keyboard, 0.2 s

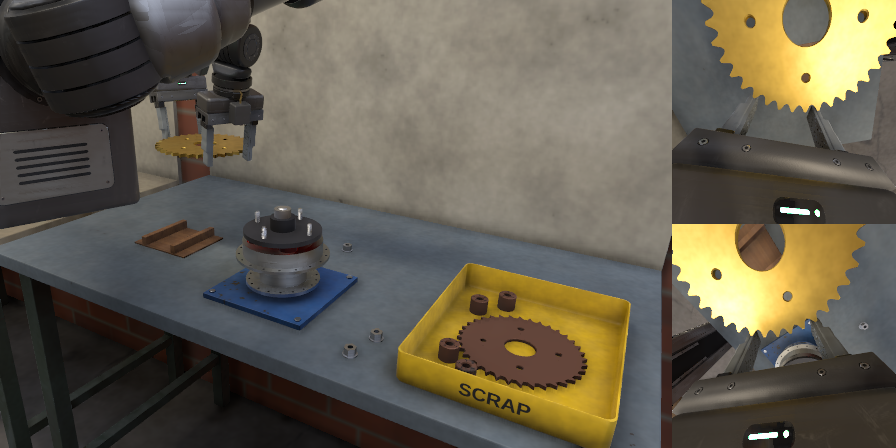R -194 259 1000, -11 98 14, 79 0 62, 71. L -314 257 1152, 11 98 -15, -79 0 -62, 69. Base. Camera 471, 1 36 93, 100 -3 0

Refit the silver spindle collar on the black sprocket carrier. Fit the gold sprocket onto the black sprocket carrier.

R> x1 L> x1 B 3 0 -1.0
